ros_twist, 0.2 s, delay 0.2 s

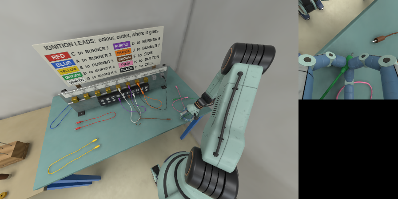R 290 -205 841, 7 53 -85, 90 34 29, 8, tips 0 -13 132, 8 4 129, -11 8 133. Base. Camera 41 181 1547, 57 -24 -78, -38 -92 0

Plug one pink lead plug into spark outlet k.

twist: {linear: {x: 0.001, y: 0.001, z: -0.029}, angular: {x: 0.00, y: 0.00, z: 0.00}}
gripper: {position: 0.000}
thumb: {thumb_x: 0.000, thumb_y: 0.000, thumb_z: 0.000}
index: {index_x: 0.000, index_y: 0.000, index_z: 0.000}
middle: {middle_x: 0.000, middle_y: 0.000, middle_z: 0.000}
cmd_vel: {linear: {x: 0.000, y: 0.000}, angular: {z: 0.00}}
